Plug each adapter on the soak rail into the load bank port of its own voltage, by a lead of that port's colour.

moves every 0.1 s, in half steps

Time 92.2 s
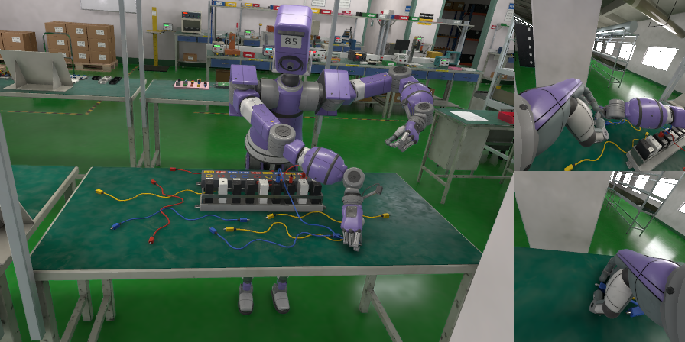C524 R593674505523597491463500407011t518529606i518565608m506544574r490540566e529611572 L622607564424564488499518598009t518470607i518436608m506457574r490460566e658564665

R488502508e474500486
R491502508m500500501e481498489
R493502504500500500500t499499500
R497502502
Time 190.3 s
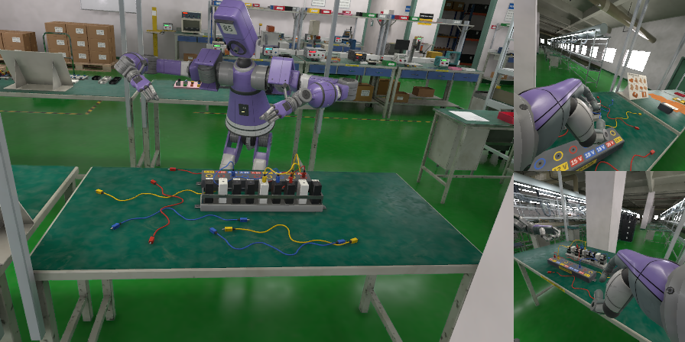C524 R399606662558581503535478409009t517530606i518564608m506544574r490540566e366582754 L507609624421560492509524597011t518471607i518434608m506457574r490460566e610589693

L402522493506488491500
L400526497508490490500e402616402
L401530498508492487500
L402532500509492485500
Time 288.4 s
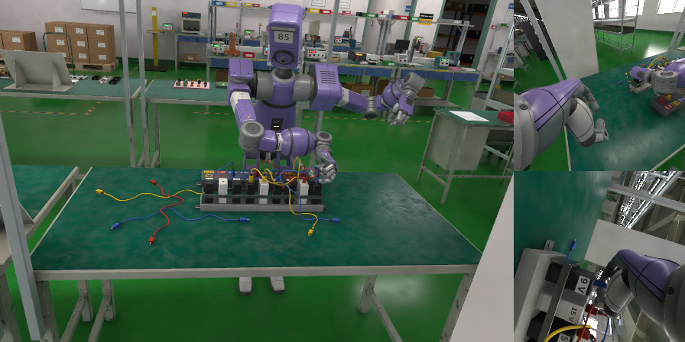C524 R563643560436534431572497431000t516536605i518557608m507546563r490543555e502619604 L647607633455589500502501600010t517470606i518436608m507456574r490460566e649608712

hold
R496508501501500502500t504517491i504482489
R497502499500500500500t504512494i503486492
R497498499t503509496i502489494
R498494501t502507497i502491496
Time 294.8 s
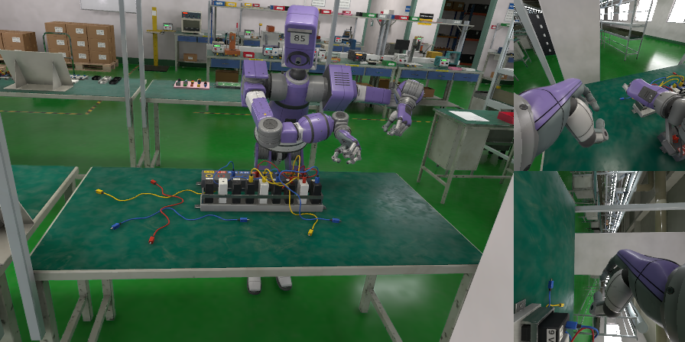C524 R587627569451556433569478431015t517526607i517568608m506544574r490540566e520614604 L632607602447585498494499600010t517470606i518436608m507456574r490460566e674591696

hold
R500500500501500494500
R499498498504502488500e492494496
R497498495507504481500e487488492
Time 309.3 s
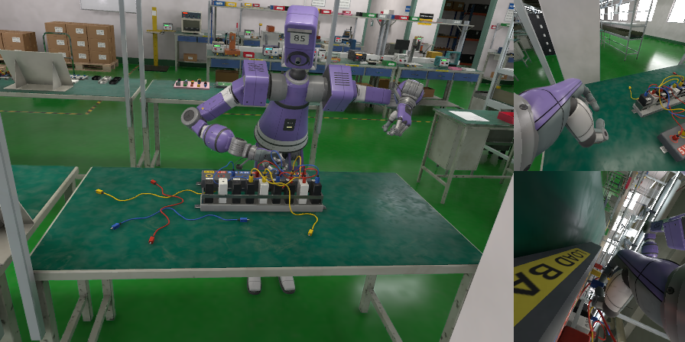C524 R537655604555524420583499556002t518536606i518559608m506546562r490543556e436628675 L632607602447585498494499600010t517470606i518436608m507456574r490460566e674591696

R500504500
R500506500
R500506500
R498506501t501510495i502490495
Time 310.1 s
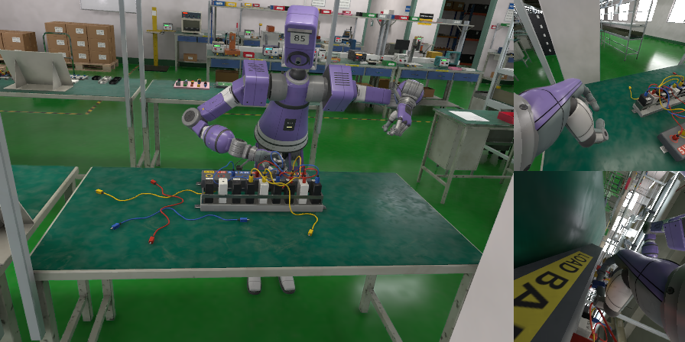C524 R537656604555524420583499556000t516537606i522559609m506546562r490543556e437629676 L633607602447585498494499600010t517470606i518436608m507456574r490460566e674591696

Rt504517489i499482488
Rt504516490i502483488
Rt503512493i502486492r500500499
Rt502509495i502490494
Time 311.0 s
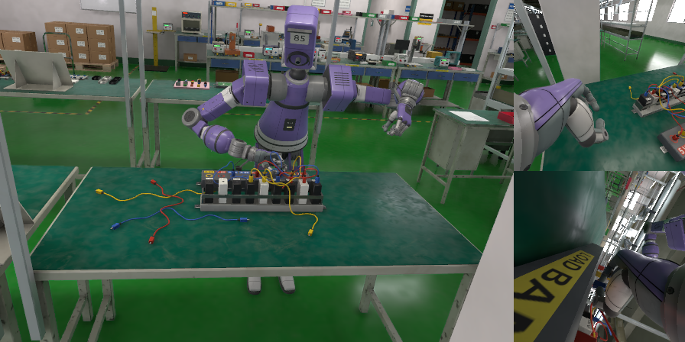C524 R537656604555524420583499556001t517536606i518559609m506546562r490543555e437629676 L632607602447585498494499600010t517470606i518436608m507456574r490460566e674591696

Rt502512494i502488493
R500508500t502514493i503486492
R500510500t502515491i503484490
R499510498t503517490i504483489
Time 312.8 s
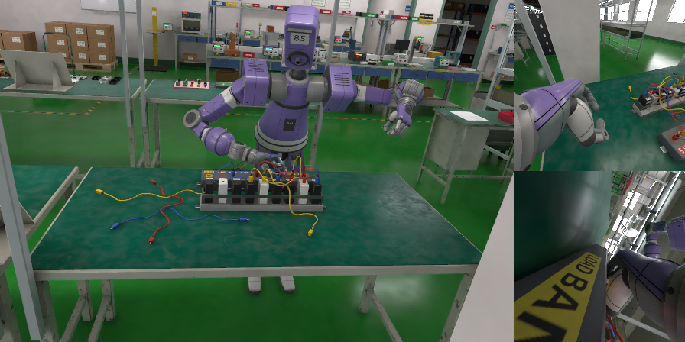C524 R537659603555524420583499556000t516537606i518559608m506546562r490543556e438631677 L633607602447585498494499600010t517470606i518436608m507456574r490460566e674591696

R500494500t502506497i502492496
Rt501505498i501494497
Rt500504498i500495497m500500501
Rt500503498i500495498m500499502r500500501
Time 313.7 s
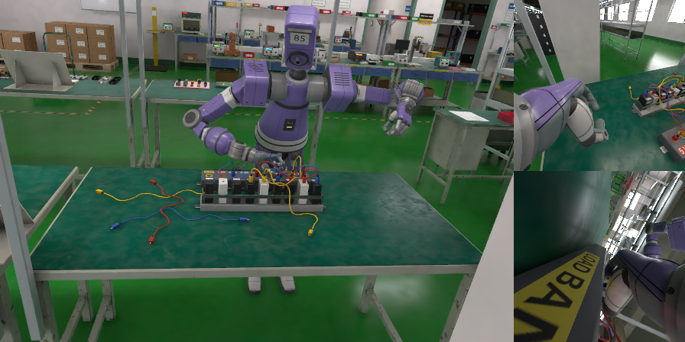C524 R537658603555523419583500556000t518536607i518559608m506544567r490541559e438631677 L632607602447585498494499600010t517470606i518436608m507456574r490460566e674591696

Rm500500502r500500502
Rt499500499i500499499m500500502r500500503
Rt500496500i500502499m500499504r500499504
Rt500494500i500504499m500499504r500499505
Rt500495501i500504500
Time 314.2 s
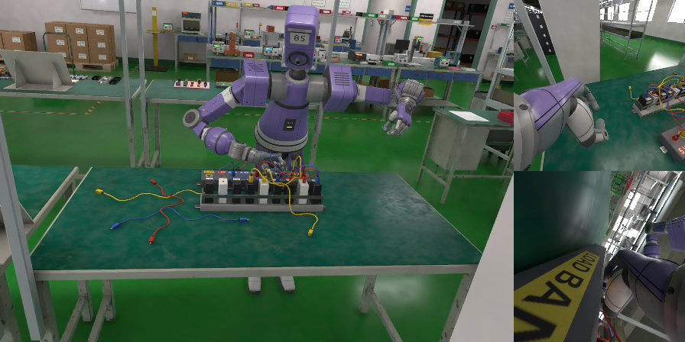C524 R537658603555523419583500556005t518533606i518561608m506543571r490540564e438630677 L632607602447585498494499600010t517470606i518436608m507456574r490460566e674591696

Rt500497500m500500502
R498500501m500501502
R494490506m500501502
R490478514e486480512
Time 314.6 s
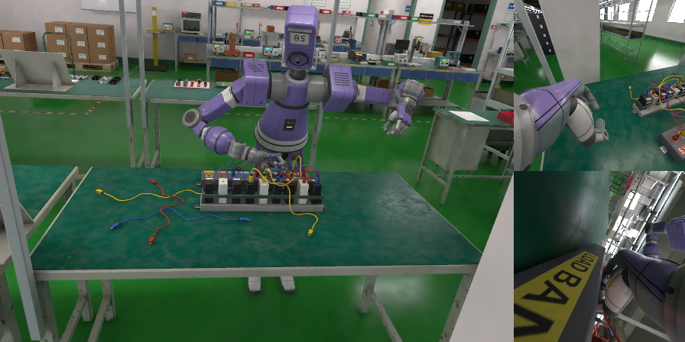C524 R536657604555523420583500556009t518530606i518564608m506543574r490540566e437629677 L632607602447585498494499600010t517470606i518436608m507456574r490460566e674591696

R487470520e482472517
R485466522
R489474517
R495484511
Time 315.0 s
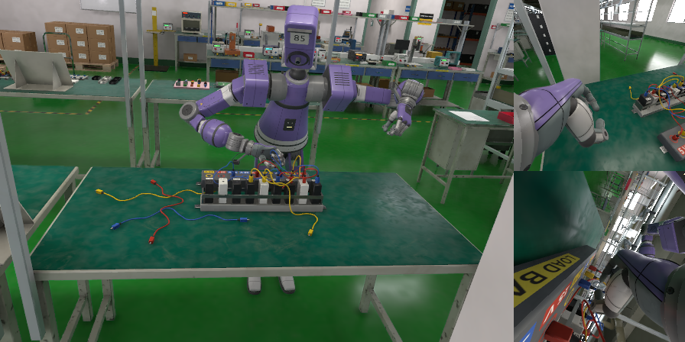C524 R533651608555524420583500556009t518530606i518564608m506544574r490540566e433623680 L632607602447585498494499600010t517470606i518436608m507456574r490460566e674591696

R498492504
R498498501
hold
hold
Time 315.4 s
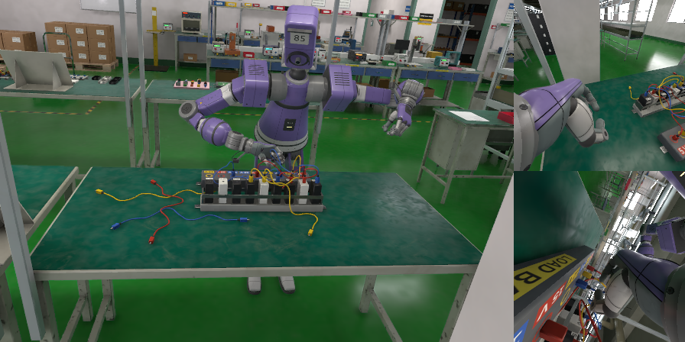C524 R533650609555523420583500556009t518530606i518564608m506544574r490540566e433622680 L632607602447585498494499600010t517470606i518436608m507456574r490460566e674591696

hold
R511486498503500498500 L502494492502494499500t500501500i500499500
R523470495507500496500 L505490482503488498500
R526458492514498493500 L509490473505482497500
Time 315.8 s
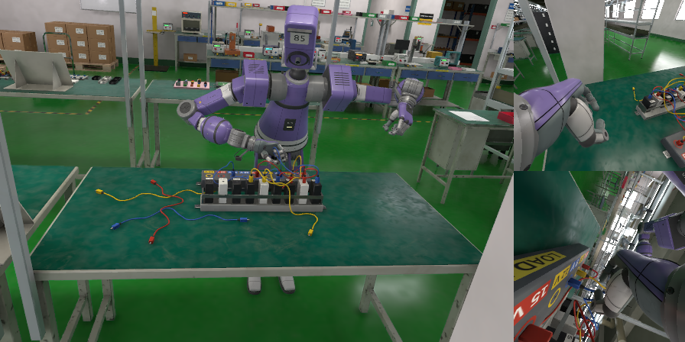C524 R536645608555525421583496556009t518530606i518564608m506544574r490540566e431620675 L633606599448586496488497599011t517471606i518435608m507456574r490460566e674590694

R523454492522498490500 L510492467505478497500
R518454491527498487500 L509496466507474496500
R509458492533498485500 L507500467508474495500
R504460492535498484500t499501500 L503502472507476496500
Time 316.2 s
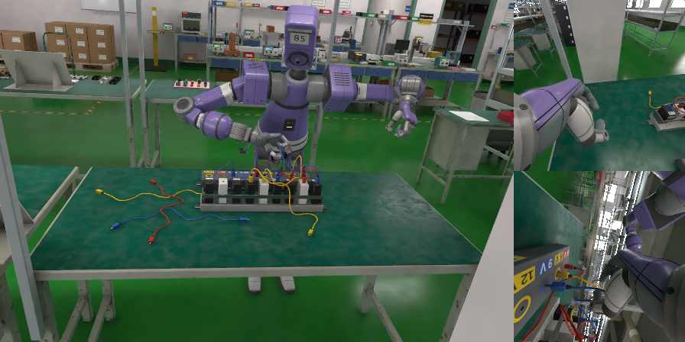C524 R540636606559537429580475554010t518529607i518564608m506544574r490540566e429615665 L635605591452588492469493595011t517471606i518435608m507456574r490460566e675584688

R500464493533498485500t498501500 L503504479504480495500
R497472492536498489500 L501504487502488496500
R495474492537498490500 L500502493502492499500
R492476491535500491500 L501502497
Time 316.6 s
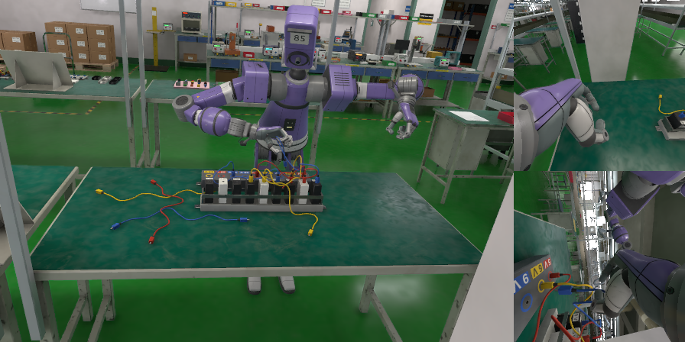C524 R539631605564550441577454545009t517530607i518564608m506544574r490540566e428611661 L636606588455589489461491592011t517471606i518435608m507456574r490460566e675581685

R491476489535502491500
R489476490536502493500 L500500500
R489478490536502493500
R486478490537504495500
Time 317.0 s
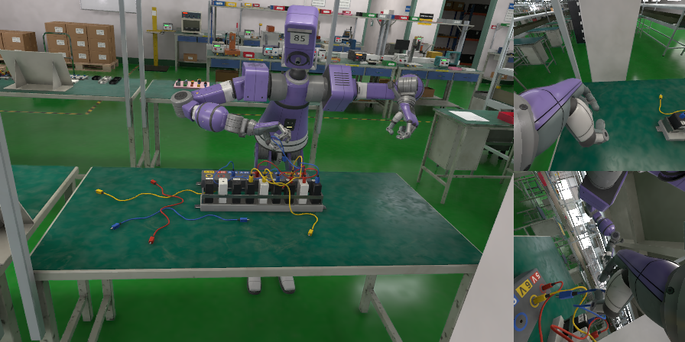C524 R536626603566561456575440528009t517530607i518564608m506544574r490540566e427606658 L636606588455589489461491592011t517471606i518435608m507456574r490460566e675581685

R486480490536504496500
R485480491537506497500
R483482489537506497500
R481482489536506500500
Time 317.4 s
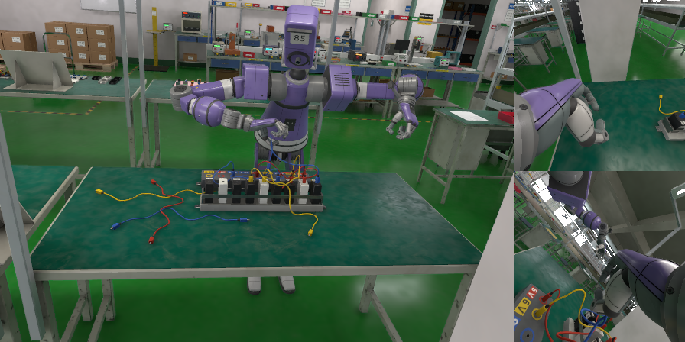C524 R533622602565570472574434507009t517530607i518564608m506544574r490540566e426599657 L636606589455589489461491592011t517471606i518435608m507456574r490460566e675581685

R482482490536508500500
R482482490536510500500
R479482490535510503500
R476482489534510504500
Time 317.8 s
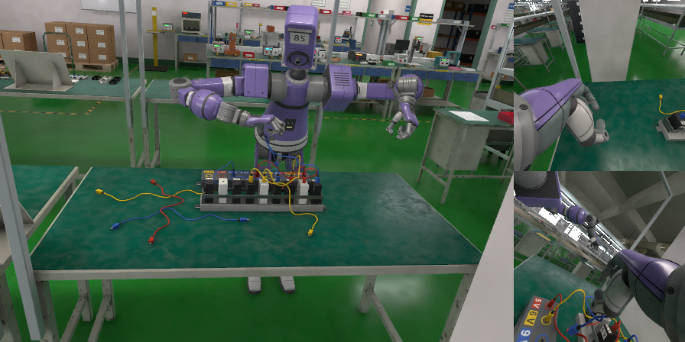C524 R528618600563577488575436483009t517530607i518564608m506544574r490540566e425591656 L636606588455589489461491592011t517471606i518435608m507456574r490460566e675581685

R475484488534512504500
R476484489534514504500
R475484490534516504500
R473486489532518505500
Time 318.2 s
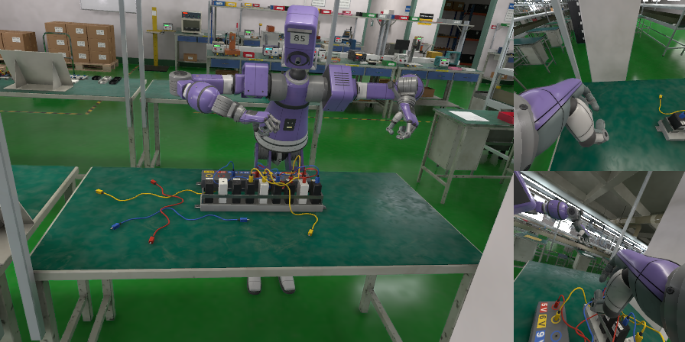C524 R522615598559580502574446459009t517530607i518564608m506544574r490540566e424584658 L636606588455589489461491592011t517471606i518435608m507456574r490460566e675581685

R472486487532518505500
R471486488530520506500
R466486489530522506500
R465486487529524505500
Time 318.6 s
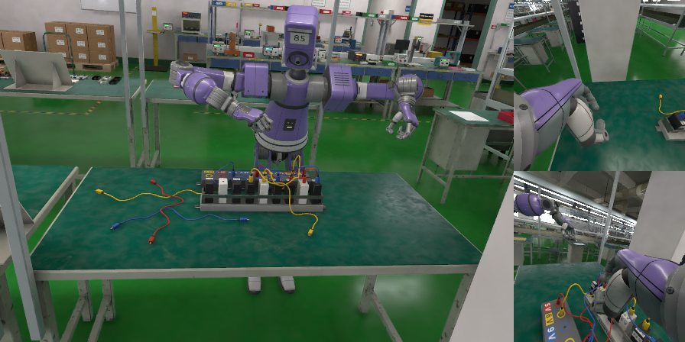C524 R515612596557582512567462437009t517530607i518564608m506544574r490540566e424574660 L636606588455589489461491592011t517471606i518435608m507456574r490460566e675581685

R466488489528524506500
R463490488527524504500
R461488488525526505500
R459488489524528503500e522426519
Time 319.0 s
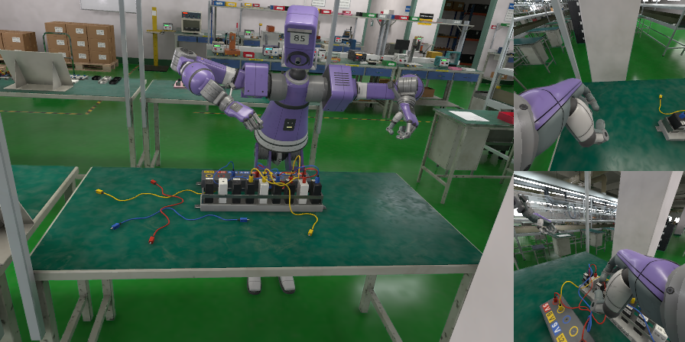C524 R507609594557581517554479419009t517530607i518564608m506544574r490540566e426561664 L636606588455589489461491592011t517471606i518435608m507456574r490460566e675581685

R458490487524530503500e528418517
R455492486521530503500e530428516
R451490484519530504500e532436515
R450492485518530502500e532446515
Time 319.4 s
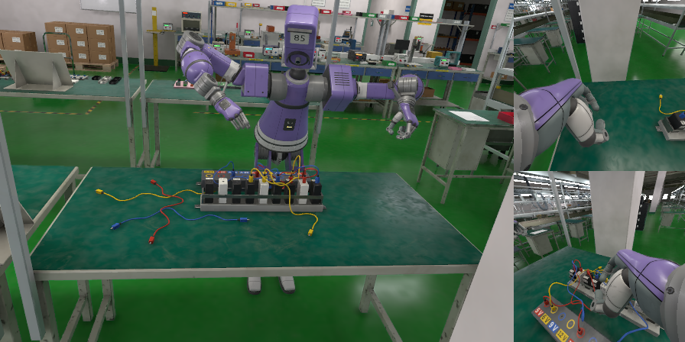C524 R497607590559579516534494406009t517530607i518564608m506544574r490540566e433545668 L636606588455589489461491592011t517471606i518435608m507456574r490460566e675581685

R452494486517528501500e529452512
R455494486512526500500e526460507
R463496488507520500500
R473500491506514501500
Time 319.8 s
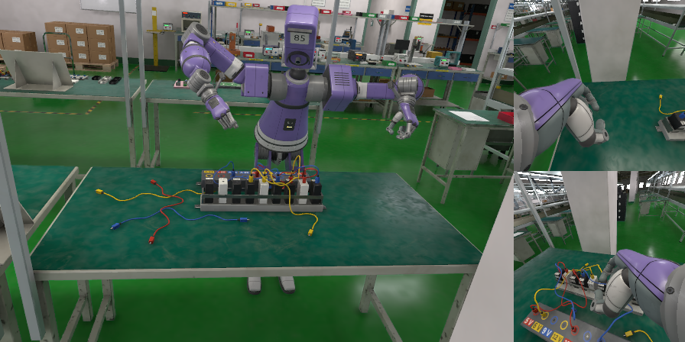C524 R487606587562578512516502401009t517530607i518564608m506544574r490540566e438537670 L636606589455589489461491592011t517471606i518435608m507456574r490460566e675581685

R482502495504508499500
R492502496
hold
R500500500
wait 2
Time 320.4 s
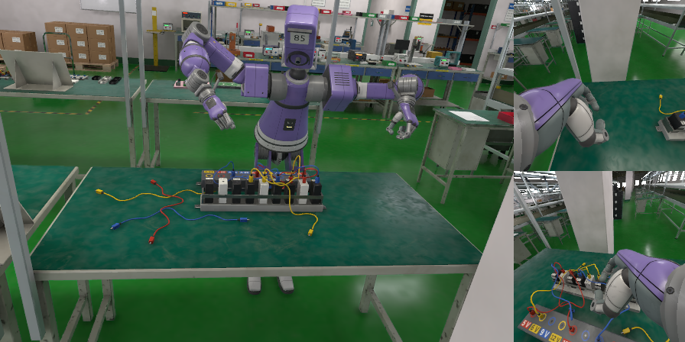C524 R486606587562577512514503401009t517530607i518564608m506544574r490540566e438536670 L636606588455589489461491592011t517471606i518435608m507456574r490460566e675581685

B501498500
B503494500
B505490500
B507486500
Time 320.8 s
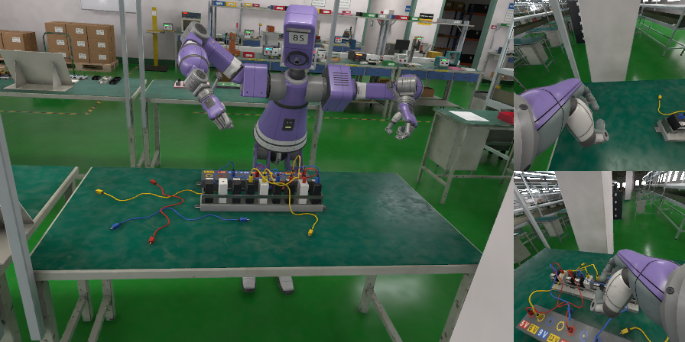C524 R484606586562577512514503401009t517530607i518564608m506544574r490540566e436536669 L634606587455589489461492592011t517471606i518435608m507456574r490460566e673581683

B509482500
B511479500
B512475500
B513472500
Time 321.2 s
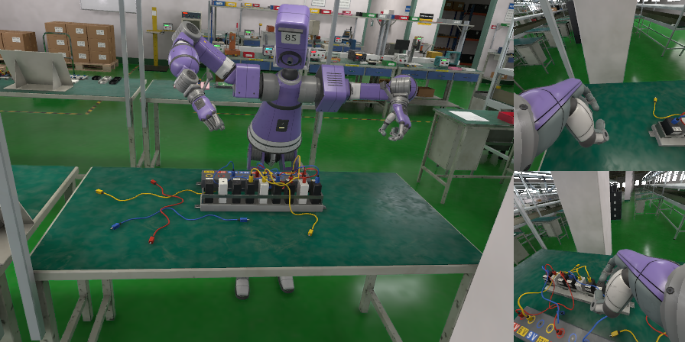C524 R475606580562577512514503401009t517530607i518564608m506544574r490540566e428536663 L625606582455589489461491592011t517471606i518435608m507456574r490460566e664581678

B515470500
B517468500
B517467501
B518464501
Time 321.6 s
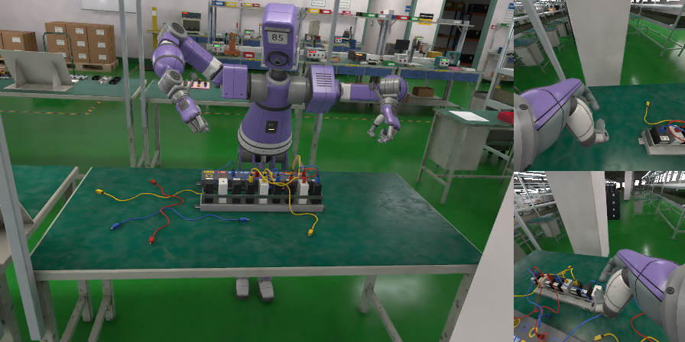C524 R462606571562577512514503401009t517530607i518564608m506544574r490540566e415536654 L612606573455589489461491592011t517471606i518435608m507456574r490460566e651581669

B518463500
B518462500
B519462500
B519463500
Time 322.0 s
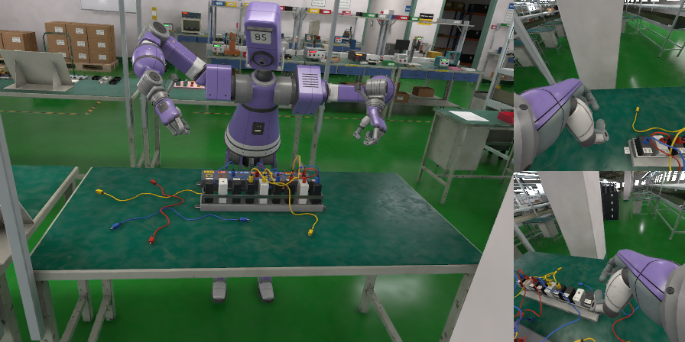C524 R446606561562577512514503401009t517530607i518564608m506544574r490540566e399536644 L596606563455589489461492591011t517471606i518435608m507456574r490460566e635581660

B518464500
B517465500
B517467500
B516468500
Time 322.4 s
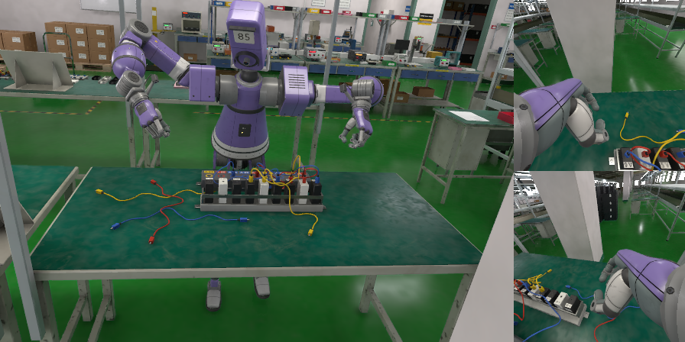C524 R432606552562577512514503401009t517530607i518564608m506544574r490540566e384536635 L581606554455589489461492592011t517471606i518435608m507456574r490460566e621581650

B515470500
B513473500
B511477500
B510479500
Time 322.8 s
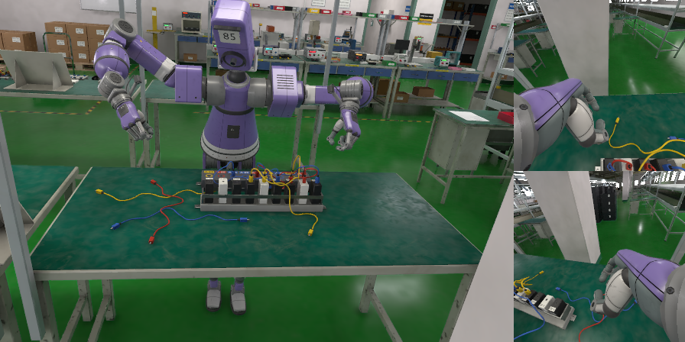C524 R420606544562577512514503401009t517530607i518564608m506544574r490540566e373536627 L570606546455589489461491591011t517471606i518435608m507456574r490460566e609581643

B509483500
B507487501
B505491501
B502495500
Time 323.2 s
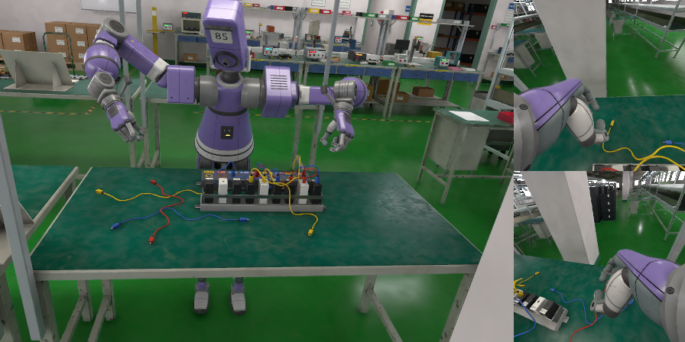C524 R415606540562577512515504401009t517530607i518564608m506544574r490540566e367536623 L564606542455589489460491591011t517471606i518435608m507456574r490460566e604581639

hold
hold
hold
hold
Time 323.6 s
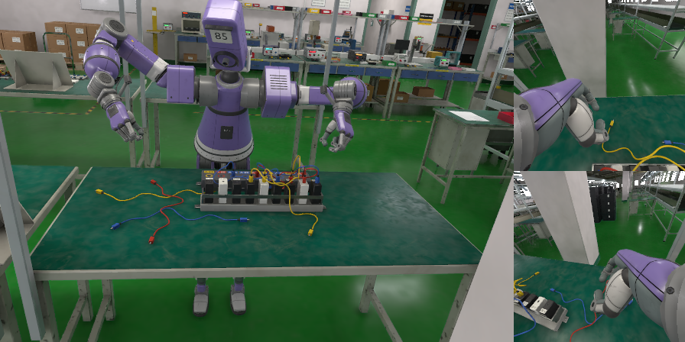C524 R415606540562577512515503401009t517530607i518564608m506544574r490540566e367536623 L564606543455589489460492591011t517471606i518435608m507456574r490460566e603581639

hold
hold
hold
L501502494502494499500
L501504487502488496500
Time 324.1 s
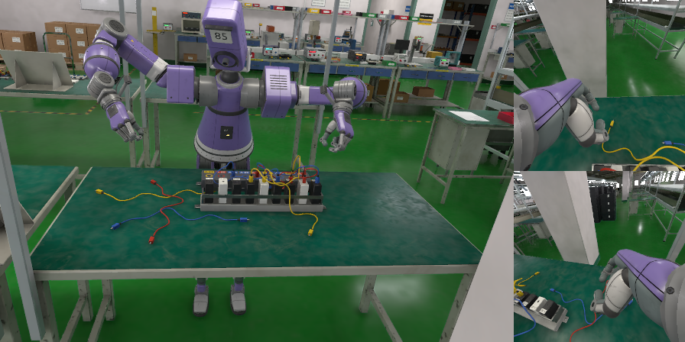C524 R415606540562577512515503401009t517530607i518564608m506544574r490540566e367536623 L564606542455589488459491591011t517471606i518435608m507456574r490460566e603580638

L500510481504480495500
L497516478506474494500
L498522475506470491500
L497528473508468490500
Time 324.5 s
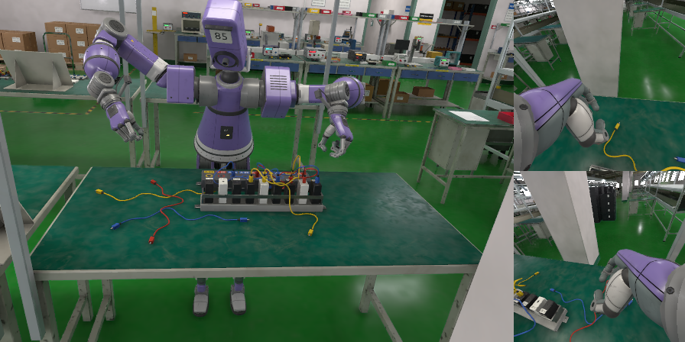C524 R414606540562577512515503401009t517530607i518564608m506544574r490540566e367536623 L564609537462591484442490581011t517471606i518435608m507456574r490460566e603575632

L492536474507466488500
L491544475505466489500
L489552476505466489500
L487564477504466488500
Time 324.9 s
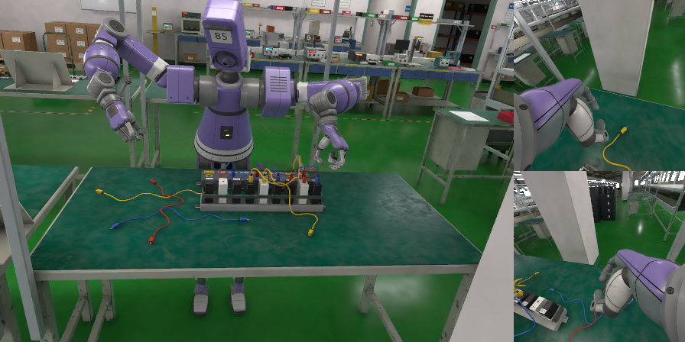C524 R414606540562577512515503401009t517530607i518564608m506544574r490540566e367536623 L563619531474595481423492563011t517471606i518435608m507456574r490460566e599568619

L486578478502468489500e474492424
L486588478502470492500e469504420
L487594480502476492500e469516424
L487596484500482493500
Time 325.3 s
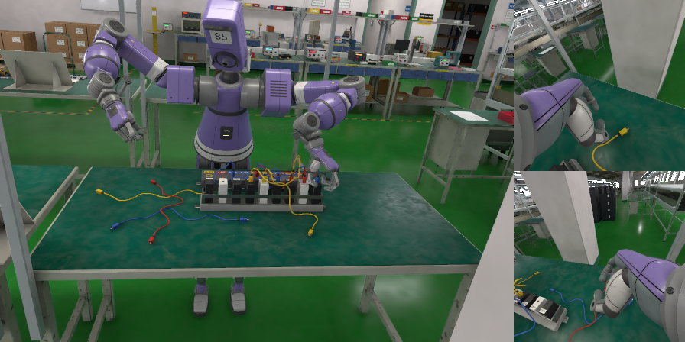C524 R414606540562577512515503401009t517530607i518564608m506544574r490540566e367536623 L560638527486597478411498545011t517471606i518435608m507456574r490460566e593569602

L488598486499488496500
L492590488501492497500
L495574492
L496558493500496500500
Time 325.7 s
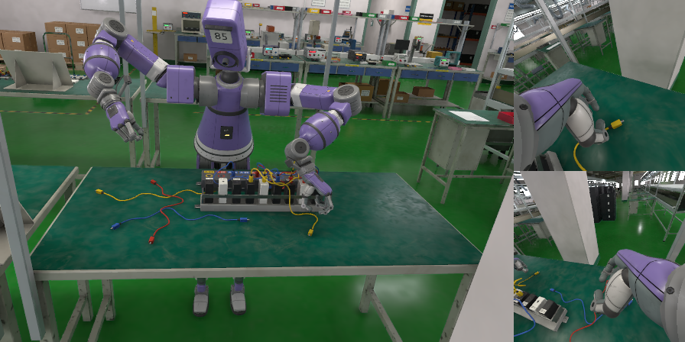C524 R414606540562577512515503401009t517530607i518564608m506544574r490540566e367536623 L559658524490597478408500539011t517471606i518435608m507456574r490460566e587576591

L497542495
L499526498
L500512500
hold
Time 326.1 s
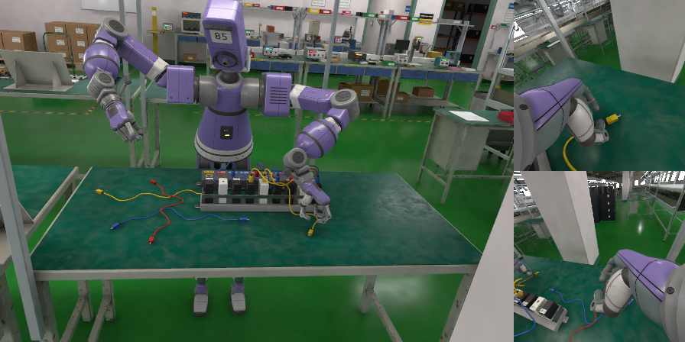C524 R414606540562577512515503401009t517530607i518564608m506544574r490540566e367536623 L558664523491597478407500537011t517471606i518435608m507456574r490460566e585579588

hold
hold
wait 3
L496514491499498498500
L494530480499494498500
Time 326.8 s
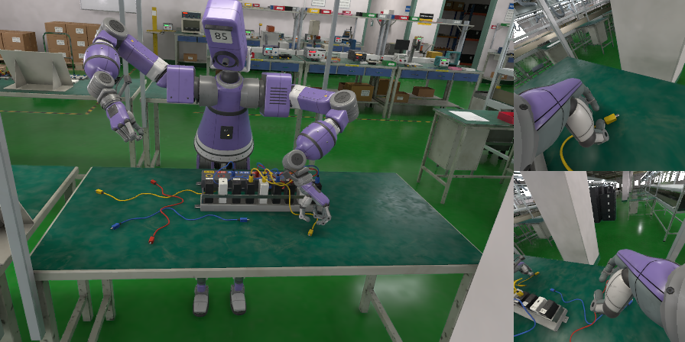C524 R415606540562577512515503401009t517530607i518564608m506544574r490540566e367536623 L558666522491597477407500537011t517471606i518435608m507456574r490460566e584579587

L494538480
L496540486
L498530494
L499516498
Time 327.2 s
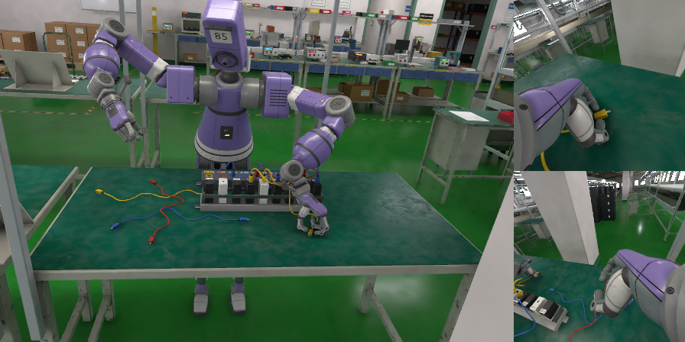C524 R415606540562577512515503401009t517530607i518564608m506544574r490540566e367536623 L557674519492597477406500535011t517471606i518435608m507456574r490460566e580584582

hold
hold
Lt500498500i500503500
Lt500495500i500505500
hold
